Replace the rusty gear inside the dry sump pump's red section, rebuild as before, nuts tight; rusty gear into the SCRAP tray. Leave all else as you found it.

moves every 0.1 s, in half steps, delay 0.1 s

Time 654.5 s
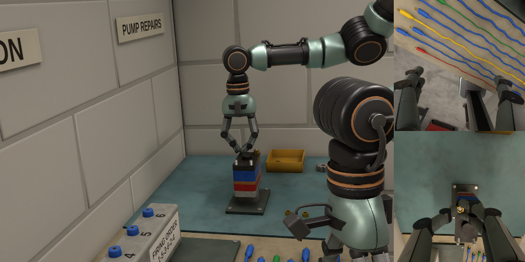C515 R521592554500600500599500483000t500489645i512507646m488505646e600528551 L538587374500600500482500598126t500575645i512426647m488426647e616536388

Rt500506498i500495498m500497499
R504494498501508502500t500499500i500499500m500499500
R504492500501538502500t500499500i500502500m500501500
R504492500500570500500t500498500i500503500m500503500
R504494500500594500500t500497500i500504500m500504500
R502496499500608500500t500497499i500504500m500504499
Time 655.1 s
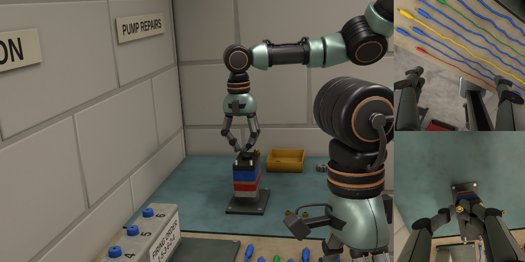C515 R521592555500600500590500457006t500486646i512509646m488508646e601528552 L538587374500600500482500598126t500575645i512426647m488426647e616536388

R502498499500612500500i500503500
R504498498500612500500t500500499
R504498498500616500500t500501500
R504498498500614500500i500503500m500503500
R504496498500614500500t500500501m500504501
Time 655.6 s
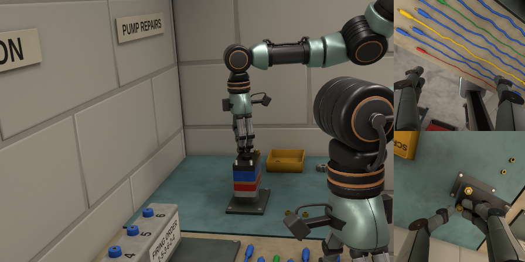C515 R521592555500600500499500400012t500484645i512513646m488512645e601528552 L538587374500600500482500598126t500575645i512426647m488426647e616536388

R504496498500614500500
R502498499500614500500
R504498498500612500500
R504498498500616500500i500501501
R504498498500614500500
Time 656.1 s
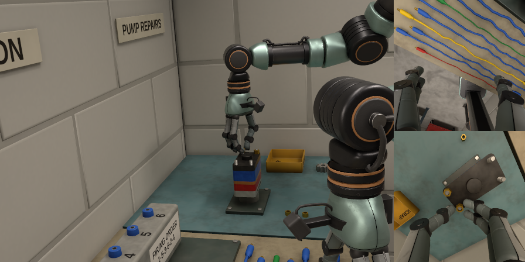C515 R521592555500600500418500443015t500483646i512515646m488515646e601528552 L538587374500600500482500598126t500575645i512426647m488426647e616536388

R502496499500614500500
R501496497502616499500
R501498497502614499500
R503498497500614500500
R504496498501612502500t500499500
